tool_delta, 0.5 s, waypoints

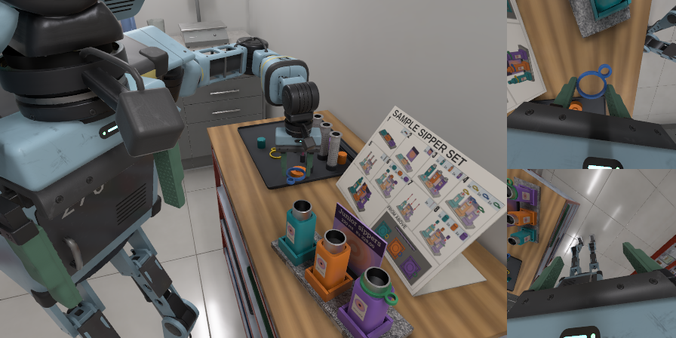R -113 200 193, 0 100 0, -48 0 -88, 110. L 103 505 710, 0 100 0, -100 0 6, 53. Base. Camera 658, -1 57 82, 100 2 0

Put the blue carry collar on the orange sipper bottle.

R500500500500500500500 L609473450499499437490 B500500500
